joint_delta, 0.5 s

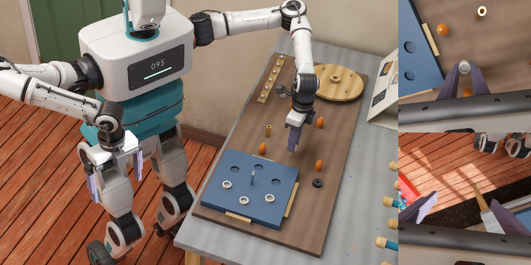R joints -22 128 29 125 120 -72 47, 350 -280 180, 0 0 -100, 0 100 0, 128. L joints 109 60 -117 102 -83 78 -119, 452 332 74, -1 0 -100, -38 93 0, 26. Torso joints 361. Base. Camera 1240 -733 1312, -56 47 -68, 61 79 4

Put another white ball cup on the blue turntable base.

L465321554398544503574492 B500500500
